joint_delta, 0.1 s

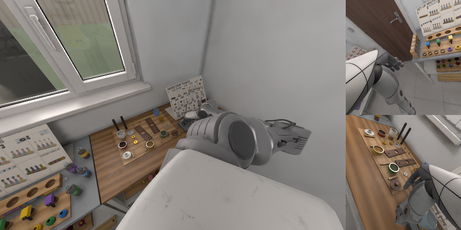R joints -54 44 31 123 68 -48 -15, 197 -612 134, -3 2 -100, 100 0 -3, 35, tips 13 16 128, 16 86 131, 6 47 79, -11 43 71. L joints -3 56 28 134 61 -96 22, 451 510 372, 0 0 -100, -100 0 0, 104, tips 9 10 133, 25 -112 135, 6 -113 135, -11 -113 131. Torso joints 811. Base. Head -66 44. Camera 84 -75 774, 29 -66 -70, -91 -40 0

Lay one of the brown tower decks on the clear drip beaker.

R521532462526523490458491t500506499i501494499m500500496r500500497 L500500500500500500500500 B500500500
